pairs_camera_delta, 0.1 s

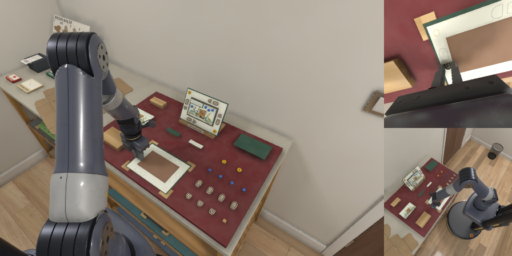R -221 117 933, 2 72 69, 81 40 -43, 17. Base. Camera 764, -1 -72 -69

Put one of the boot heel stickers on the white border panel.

position x=+0 y=+1 z=+1 rotation rx=+0.1 ry=+0.0 rz=+0.0 grip=-4 | base forward=+0 left=+0 turn_left=+0.0
